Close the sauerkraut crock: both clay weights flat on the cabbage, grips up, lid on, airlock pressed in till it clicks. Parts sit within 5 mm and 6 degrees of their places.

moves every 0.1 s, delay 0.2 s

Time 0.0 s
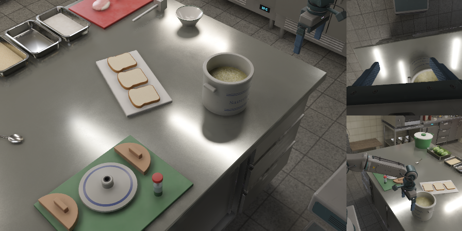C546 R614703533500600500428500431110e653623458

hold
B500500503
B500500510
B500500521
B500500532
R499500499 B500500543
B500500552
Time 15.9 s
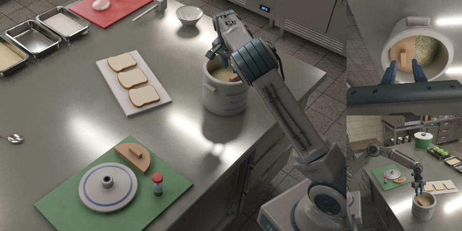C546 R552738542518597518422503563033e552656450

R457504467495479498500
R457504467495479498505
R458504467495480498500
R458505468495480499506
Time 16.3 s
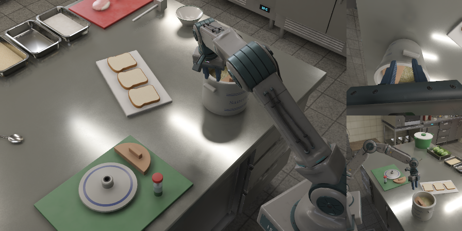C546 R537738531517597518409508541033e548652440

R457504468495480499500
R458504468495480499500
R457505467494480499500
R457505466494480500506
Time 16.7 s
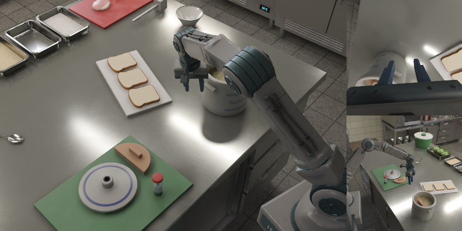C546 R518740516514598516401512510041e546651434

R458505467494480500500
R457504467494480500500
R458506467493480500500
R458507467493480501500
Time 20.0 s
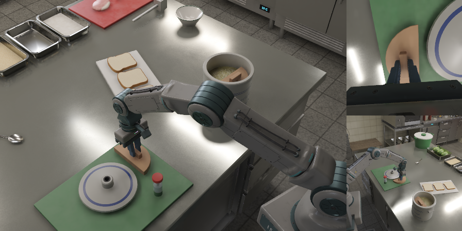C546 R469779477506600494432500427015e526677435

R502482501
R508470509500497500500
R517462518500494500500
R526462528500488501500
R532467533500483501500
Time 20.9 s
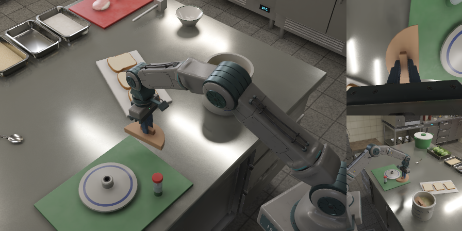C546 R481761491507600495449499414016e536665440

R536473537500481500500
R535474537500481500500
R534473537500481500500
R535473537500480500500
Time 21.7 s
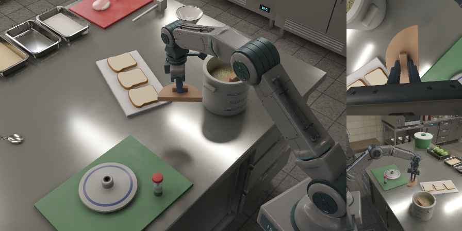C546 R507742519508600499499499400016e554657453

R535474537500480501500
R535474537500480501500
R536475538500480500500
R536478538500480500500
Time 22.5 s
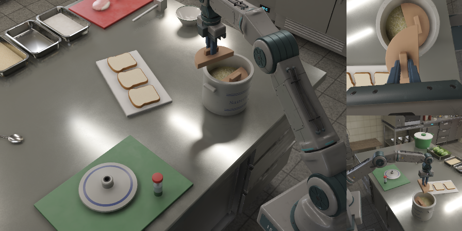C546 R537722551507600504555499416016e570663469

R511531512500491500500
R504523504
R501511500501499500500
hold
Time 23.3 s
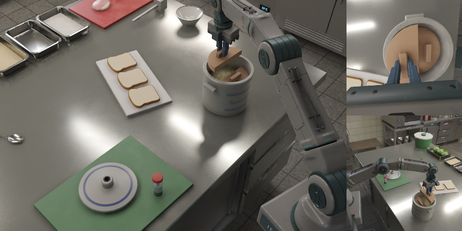C546 R547734562506600506571500429016e575670476

hold
R500497499
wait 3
R501510499
R502521499501500501500
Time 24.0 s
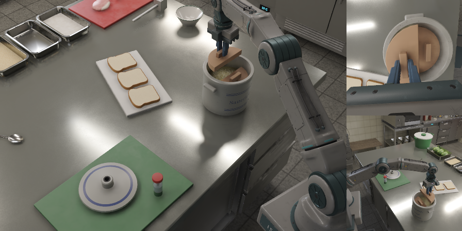C546 R547734562506600506571500429016e575670476

R502532499
R501532499
R500531499
R499526499
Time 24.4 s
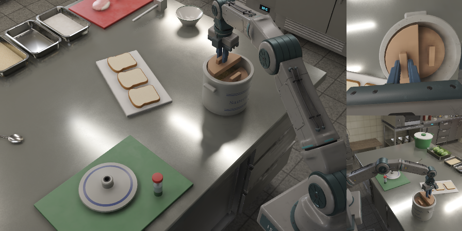C546 R548743562505600507571501429016e575670476

R500517499
R500510499500500500517
hold
hold
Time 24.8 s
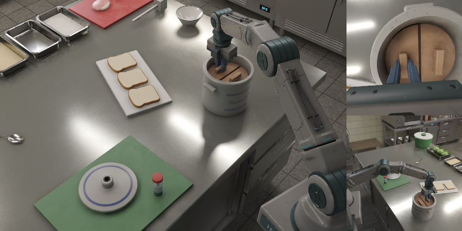C546 R547753562505600507571501429016e575673478

hold
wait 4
R500501500
hold
hold
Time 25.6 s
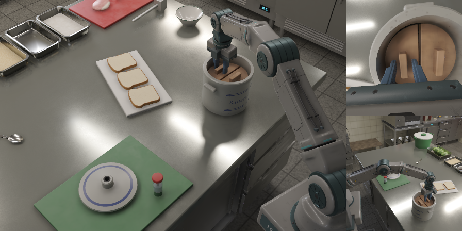C546 R547753561505600507571501429033e574673478

hold
R500488500
R499476499
R494464493
R487461484
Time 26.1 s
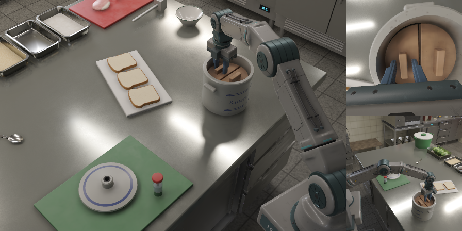C546 R547753561505600506570501429033e575673478

R476470472
R467485462
R462498456499500501500
R461503455
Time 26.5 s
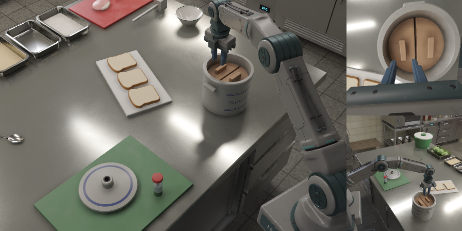C546 R544740558505600507571501429033e573665472

R462505455
R462506455499500500505
R462506455
R462505455499500501507
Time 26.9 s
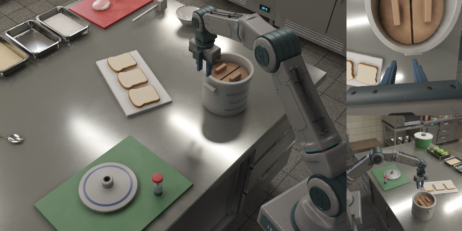C546 R527739538504600506570502429033e567656462

R461505455499500501500
R461505455499500501506
R461506456
R462506456499500501507
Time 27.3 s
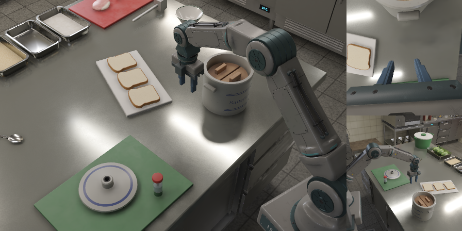C546 R512742520503600505570501429044e561651453

R462506455
R462506455499500501506
R462506455
R462506456499500500507
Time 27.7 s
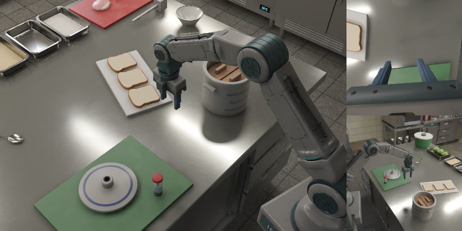C546 R499744504503600504570501429057e555650445

R462505456499500500500
R462506456499500501500
R462506455499500501500
R462506455
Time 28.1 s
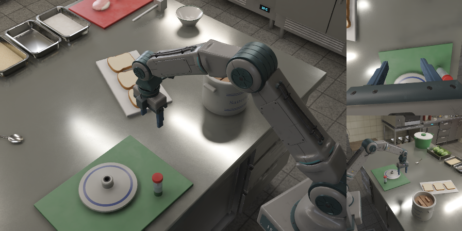C546 R482746484502600503570501429070e547652438

R461506455499500501500
R462508455
R463511456
R464517458499500501500
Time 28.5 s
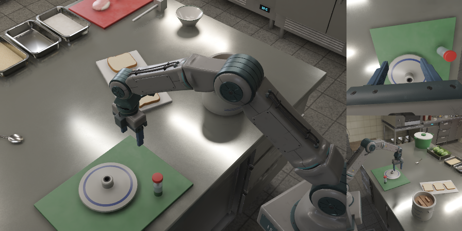C546 R469748468501600502570501429070e539656431

R468525464
R475532472
R485530483
R493524492
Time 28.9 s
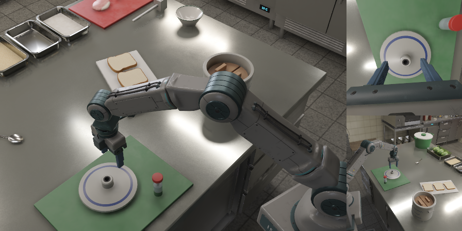C546 R454754451500600501570500429070e530664425

R499512499
R501505500
hold
hold
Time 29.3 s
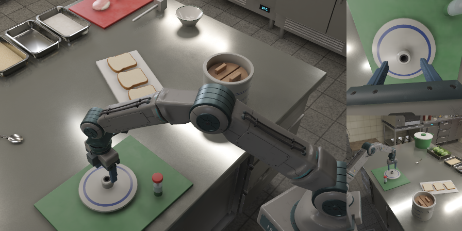C546 R448765445500600501570500429070e525670423

hold
hold
R499508500
R498517500499500500500
R498525500
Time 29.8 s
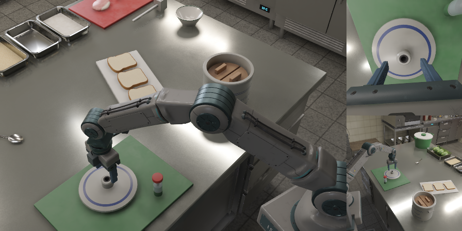C546 R449765445500600501570500429070e526670423

R499525500
R500521499
R501516499
R500509500
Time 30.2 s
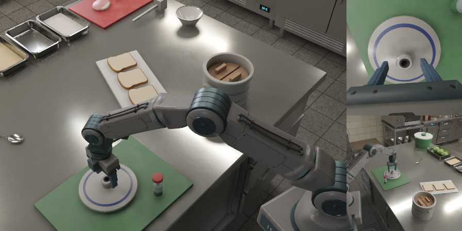C546 R448773445500600500570500429070e523675424

hold
hold
R500500500500500500460
R500500500500500500460
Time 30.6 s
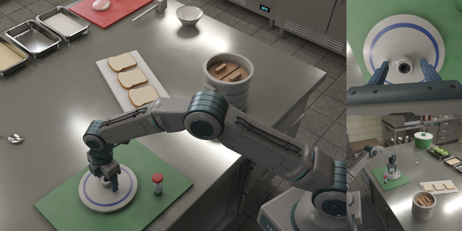C546 R448778444500600500570500429070e522677424

R500500500500500500460
R500500500500500500461
hold
hold
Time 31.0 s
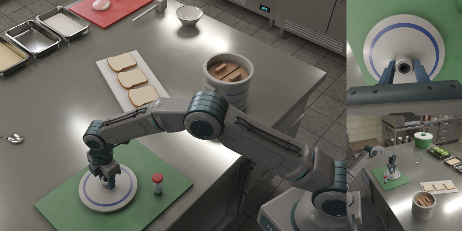C546 R448778444500600500570500429040e522677424

R500491500
R501480501
R505462505
R511449511
R520444521
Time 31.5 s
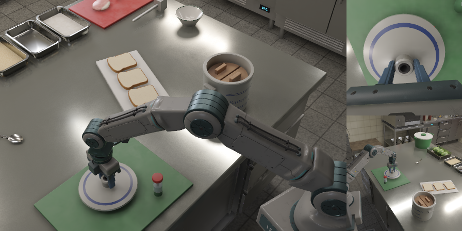C546 R448775445501600500570499429040e523676424

R528450529
R535460537
R538468539
R540475541
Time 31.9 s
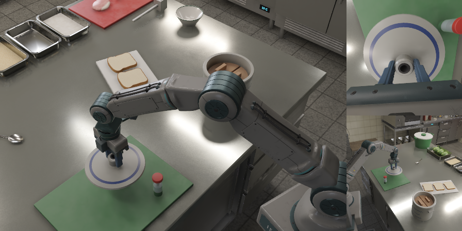C546 R457756454500600500570500429040e531663426

R541478541
R542481542
R541481543
R541481543
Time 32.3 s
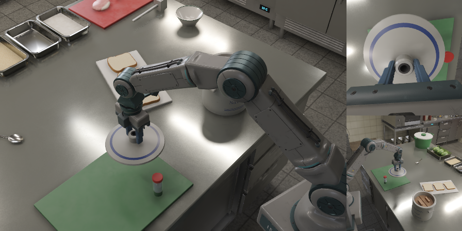C546 R472748470500600500570500429040e542653433

R542481542
R542481542
R542482542
R542482542
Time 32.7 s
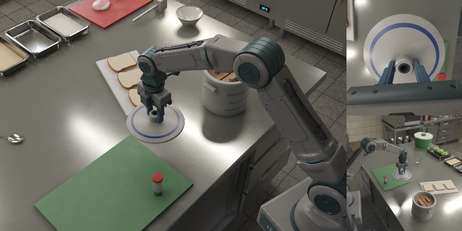C546 R489742487500600500570500429040e552648439

R541482542
R541481542
R541482542
R542482542
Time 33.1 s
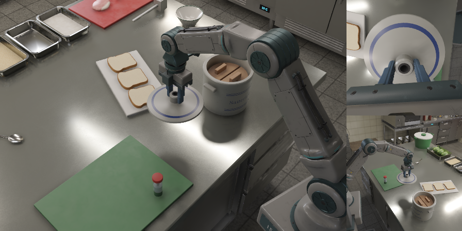C546 R505736505500600500570500429040e561646445

R542482541
R542482542
R541482542500500501500
R541482542
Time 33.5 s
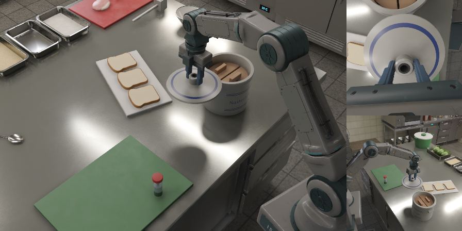C546 R521730522500600500570500429040e568646451

R542483542
R542485542
R541491542
R538503539
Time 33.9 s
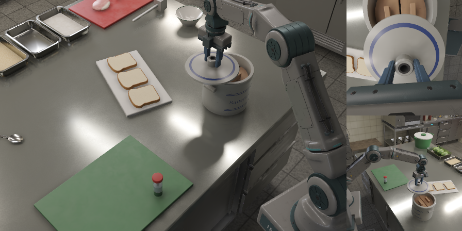C546 R538725539500600499571500429040e575650460

R533514533
R521520520
R509517508
R501509499
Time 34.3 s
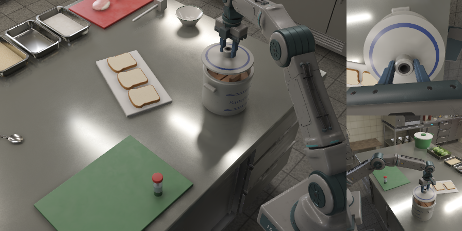C546 R551727553500600499570500429040e580659470

hold
R500496499
hold
hold
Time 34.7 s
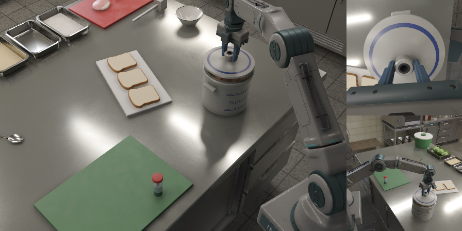C546 R553733555500600500570500429040e581662473

hold
hold
R501494498
hold
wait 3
